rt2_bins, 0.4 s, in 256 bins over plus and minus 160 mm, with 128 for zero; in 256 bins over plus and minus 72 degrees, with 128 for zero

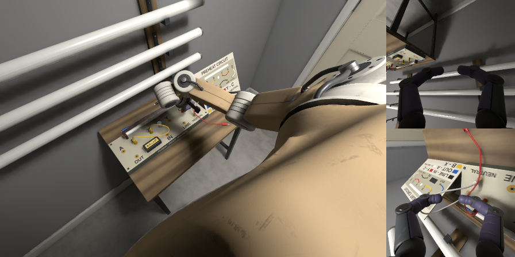R 447 -410 900, 15 -71 -69, 10 70 -71, 29, tips 0 -23 130, 0 22 131. L 344 350 1010, 58 -27 -77, 42 91 0, 24, tips 0 21 130, 0 -20 130. Base. Head -42 56. Camera 69 -46 1445, 41 -38 -83, -67 -74 0

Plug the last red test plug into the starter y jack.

0 106 104 129 148 96 75 196 128 128 128 128 128 128 128 128 128 128 128 128 207 128 128 128 128 128 128 128 128 128 128 128
